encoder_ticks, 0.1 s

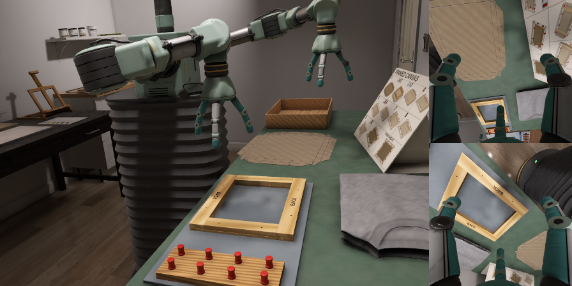R joints 38 91 -27 139 -121 120 97, 272 -396 195, 0 0 -100, -2 100 0, 142, tips 0 -82 147, 71 41 147, -71 41 147. L joints 102 6 -88 62 -123 121 27, 578 8 264, 0 0 -100, 98 19 0, 142, tips 0 82 147, 71 -41 147, -71 -41 147. Torso joints 379. Base. Camera 439 -1264 441, -20 93 -29, 98 19 -8
2483,3084,1746,3628,666,3412,3153,142,0,-82,147,71,41,147,-71,41,147,3206,2115,1043,2753,653,3424,2351,142,0,82,147,71,-41,147,-71,-41,147,379,0,0,2048

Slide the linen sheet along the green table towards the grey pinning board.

2616,2874,1666,3667,481,3655,3117,142,0,-82,147,71,41,147,-71,41,147,3206,2114,1043,2751,653,3424,2350,142,0,82,147,71,-41,147,-71,-41,147,379,0,0,2048
